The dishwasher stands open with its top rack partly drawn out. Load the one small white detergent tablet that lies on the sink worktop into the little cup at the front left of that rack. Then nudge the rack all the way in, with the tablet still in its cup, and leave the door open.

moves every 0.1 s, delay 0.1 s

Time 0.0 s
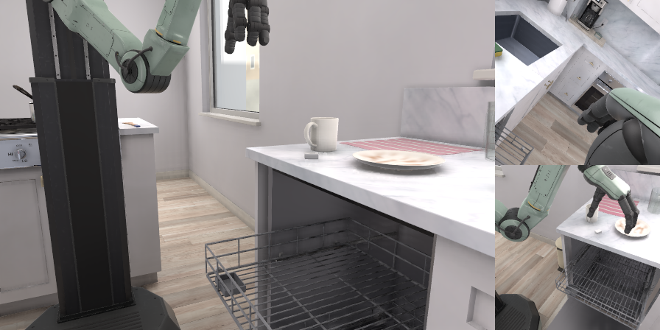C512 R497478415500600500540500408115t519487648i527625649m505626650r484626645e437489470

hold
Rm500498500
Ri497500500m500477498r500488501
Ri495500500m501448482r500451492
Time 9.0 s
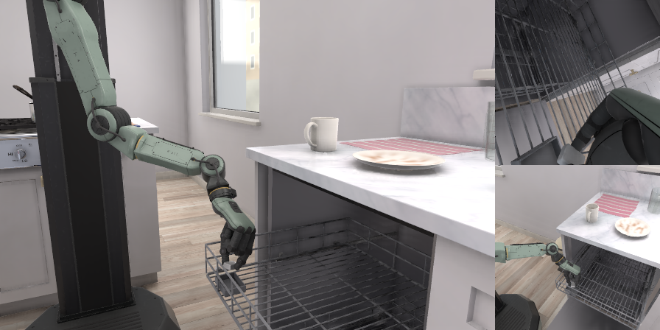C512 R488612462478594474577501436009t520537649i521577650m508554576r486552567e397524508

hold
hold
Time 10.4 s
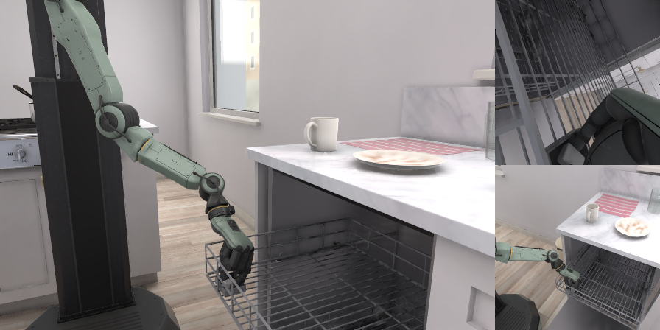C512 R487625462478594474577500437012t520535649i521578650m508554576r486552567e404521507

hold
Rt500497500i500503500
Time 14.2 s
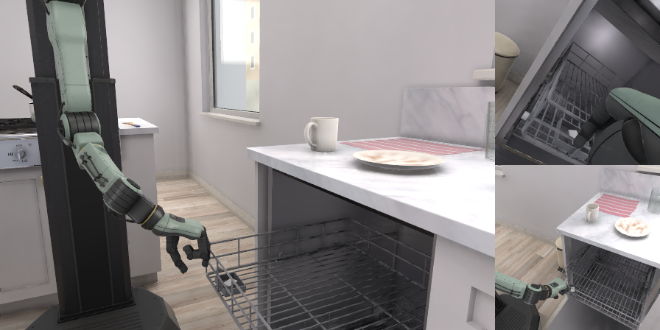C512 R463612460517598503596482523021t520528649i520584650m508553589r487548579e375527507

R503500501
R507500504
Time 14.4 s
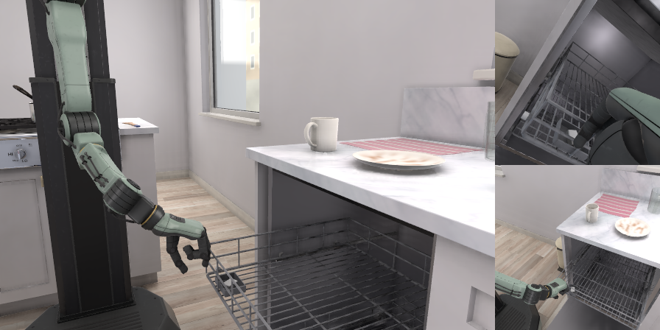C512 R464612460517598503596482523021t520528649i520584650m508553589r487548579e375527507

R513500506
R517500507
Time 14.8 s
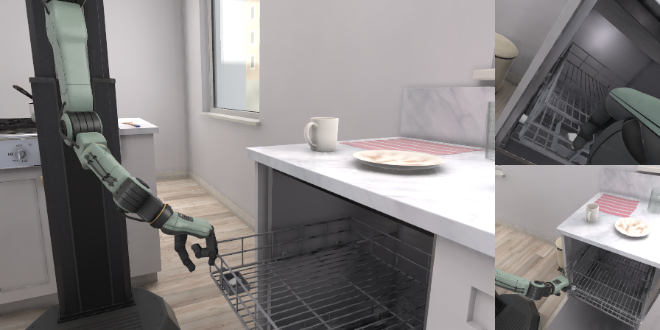C512 R469612462517598503596482522020t520528649i520581650m508552589r487548579e377527506

R532500514i500505500
R536500515i499506500
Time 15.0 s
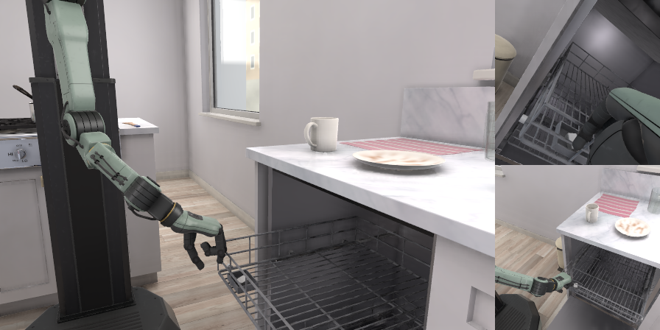C512 R476612465517598503596482523019t520528649i520580650m508553589r487548579e379527505

R538500516i499507500
R540500517
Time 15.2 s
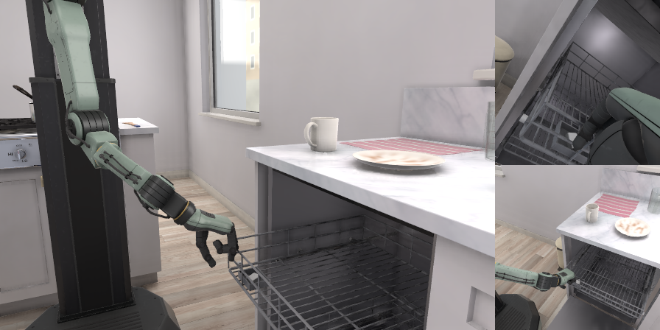C512 R484612469517598503596483523020t520528649i520581649m508553589r487548579e383526503

R541500517501500500500i499507501
R541500517i499507501
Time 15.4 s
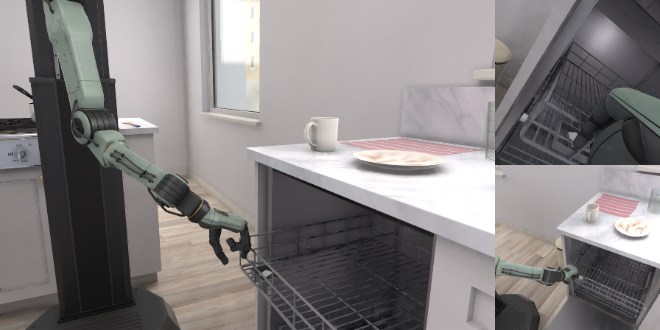C512 R492613472517598504596483523020t520528649i520582649m508553589r487548579e388525501

R539499517i499507501
R537499516
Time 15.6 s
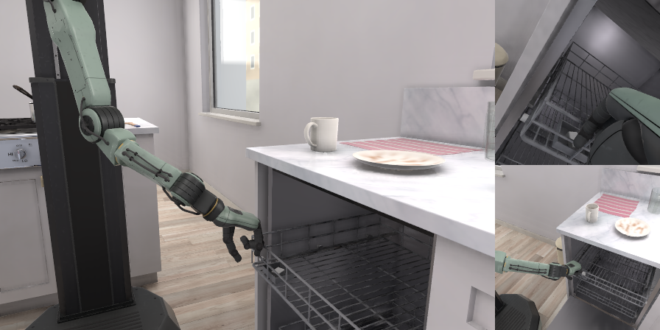C512 R501613476517599504596483523021t520528649i520584650m508553589r487548579e395523499

R533499515
R529499513
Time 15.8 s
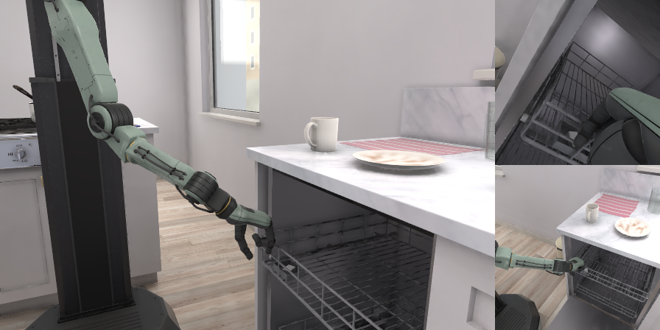C512 R509613479517599504596483523022t520528649i520585650m508553589r487548579e402521498

R525499511
R521499509i499504500
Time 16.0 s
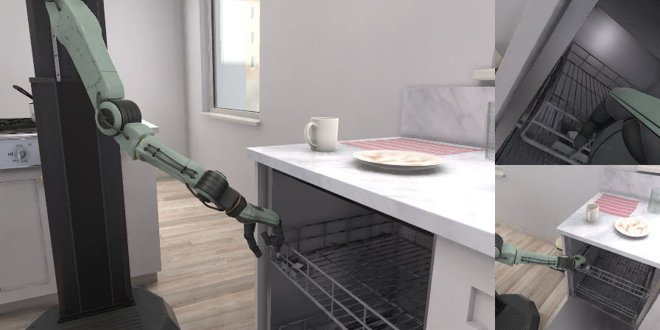C512 R515613482517599504596483523022t520528649i520585650m508553589r487548579e408518497

R516499507
R512499505
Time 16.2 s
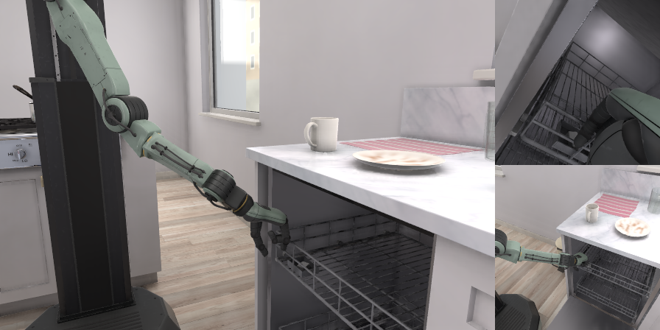C512 R519613484517598504596483523022t520528649i520585650m508553589r487548579e413516496

R509499504
R506499502
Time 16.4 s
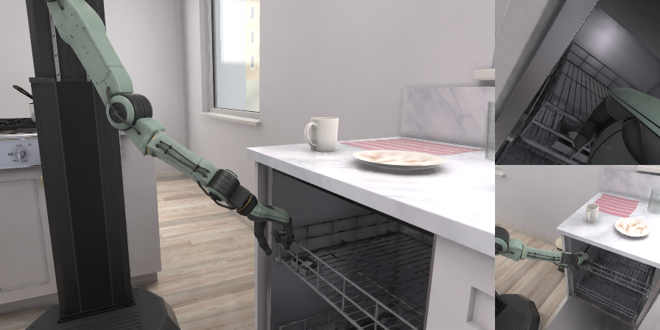C512 R522613485517598504596483522022t520528649i520585650m508553589r487548579e417514496

R505500502i499504501
R505500502
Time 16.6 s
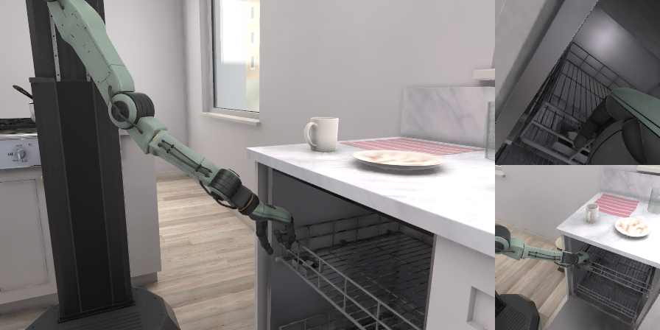C512 R523612485517598504596482522021t520528649i520583650m508553589r487548579e418513496

R504500502
hold
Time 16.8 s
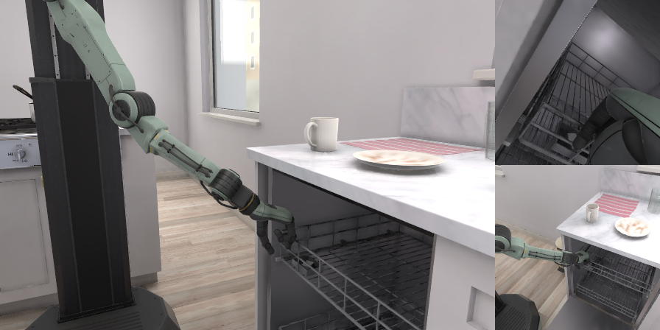C512 R523612485517598504596482522020t520528649i520581650m508553589r487548579e419513495

Ri499509500
Ri498511500
hold
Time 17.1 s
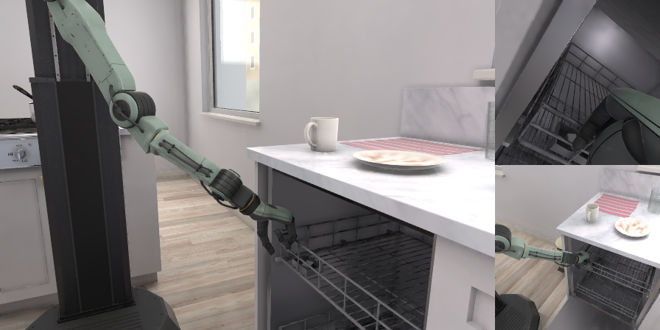C512 R523612485518598505596482522019t520528649i520579649m508553589r487548579e419513495

R497499499i498513501
R487496495i498514501
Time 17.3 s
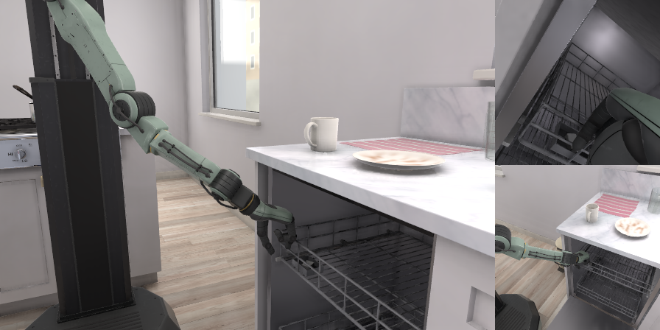C512 R523612485518598505596482522020t520528649i520580649m508553589r487548579e419513495

R477492490t500498500i498513501
R466490485t500495500i500505500
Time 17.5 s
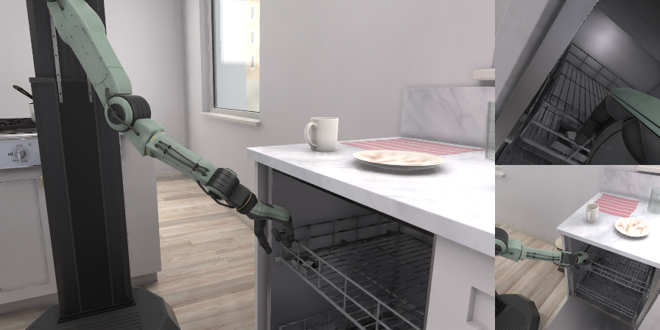C512 R520611484517598504596482523025t520528649i519592650m508553589r487548579e415515496

R461489483t500491500
R458489482t500489500i501502500
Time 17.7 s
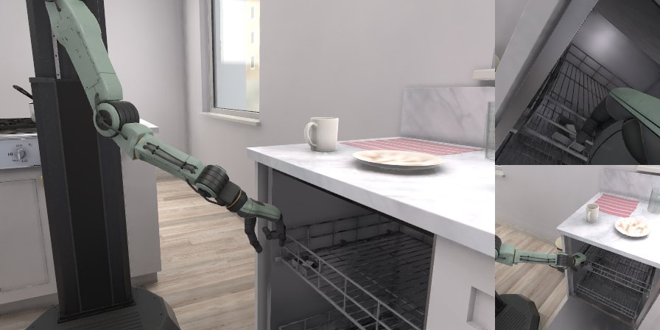C512 R512608481517598504596482523030t519525649i519595650m508553589r487548579e406519498

R457489481t500489500i501506500
R460490483t500489500i500509500
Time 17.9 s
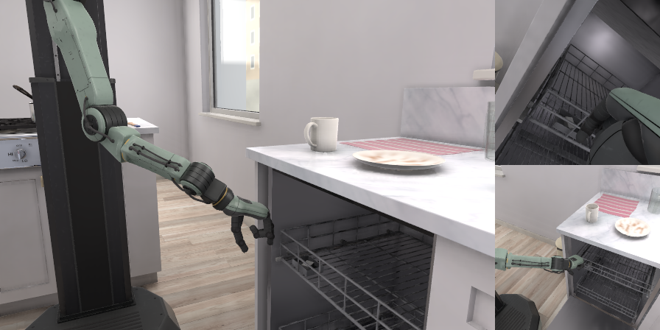C512 R503605477518598504596482522037t519518649i519596650m508553589r487548579e397523500

R467492486t500489500i500510500
R480496492t500489500i500511500
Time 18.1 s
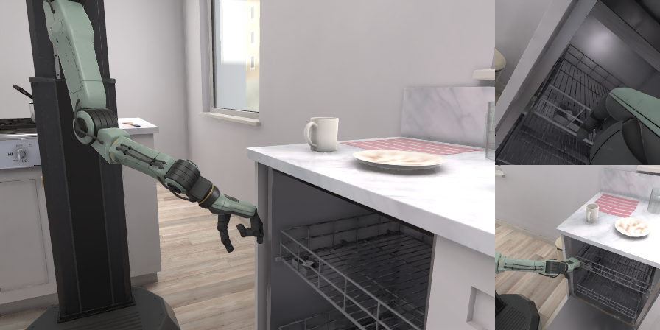C512 R495603473518598504596482523047t519511649i519602650m508553589r487548579e389525502

R492499497t500492500
hold
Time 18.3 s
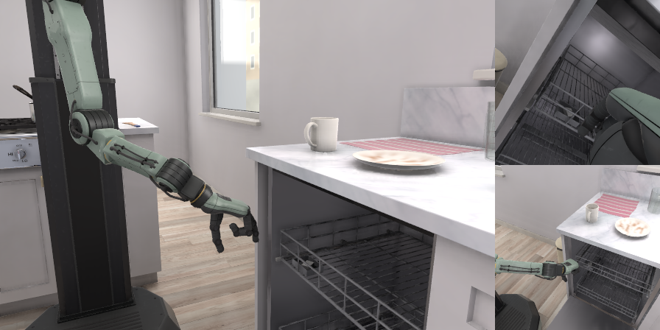C512 R492602472518598504596482523059t519503649i519610650m508553589r487548579e386526503

hold
hold
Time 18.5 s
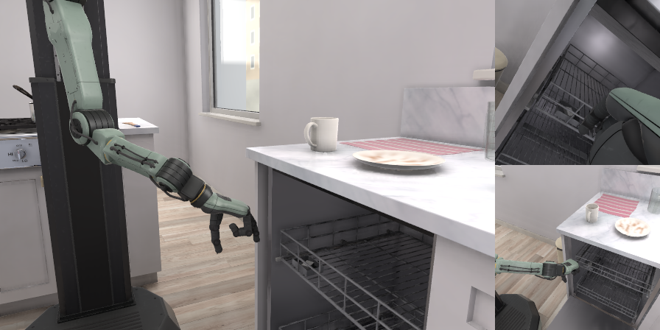C512 R492602472517598504596482523061t519502649i519611650m508553589r487548579e386526503

hold
R499500500
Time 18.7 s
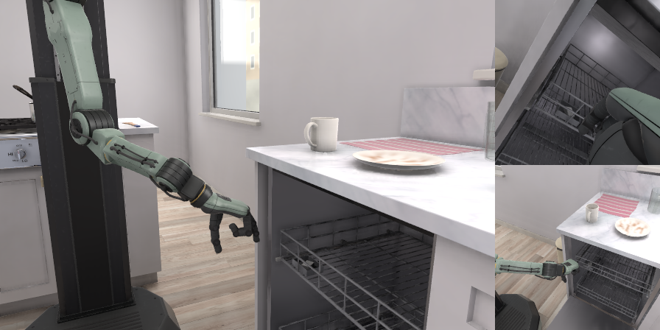C512 R492602472517598504596482523061t519502649i519611650m508553589r487548579e386525503

hold
hold
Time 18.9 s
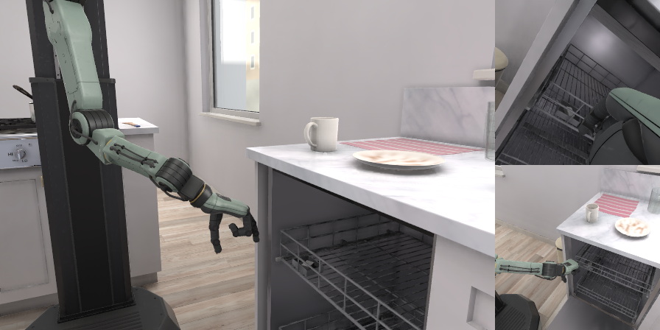C512 R492602472517598504596482523061t519502649i519611650m508553589r487548579e386526503

hold
hold
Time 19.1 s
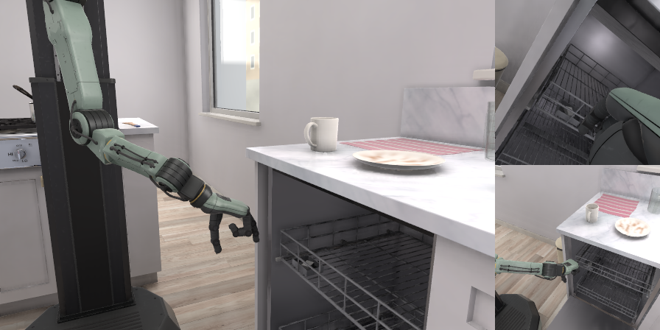C512 R492602472517598504596482523061t519502649i519611650m508553589r487548579e386526503

hold
hold
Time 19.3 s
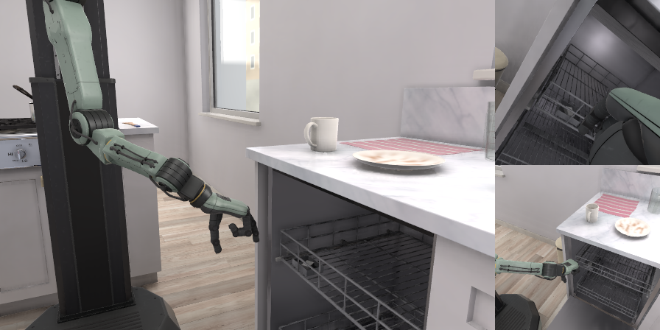C512 R492602472517598504596482523061t519502649i519611650m508553589r487548579e386526503

hold
hold
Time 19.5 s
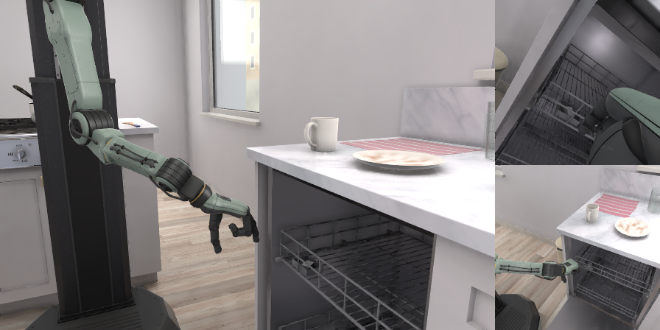C512 R492602472517598504596482523061t519502649i519611650m508553589r487548579e386526503

done
